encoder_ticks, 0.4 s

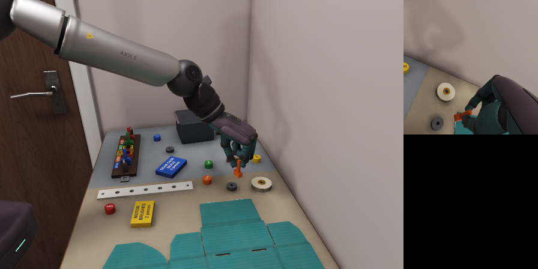R joints -48 34 -15 83 -23 35 53, 576 329 96, 1 0 -100, 100 2 1, 0, tips 14 37 124, 16 56 126, 7 44 66, -10 41 58, -21 40 53. Torso joints 599. Base. Camera 605 -289 483, -16 88 -45, 99 17 -3
1498,2434,1874,2993,1783,2446,2647,0,14,37,124,16,56,126,7,44,66,-10,41,58,-21,40,53,599,0,0,2048

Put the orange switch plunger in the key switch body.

1504,2278,2020,3193,1795,2322,2429,0,17,48,121,18,45,121,7,45,62,-11,42,56,-22,42,51,599,0,0,2048
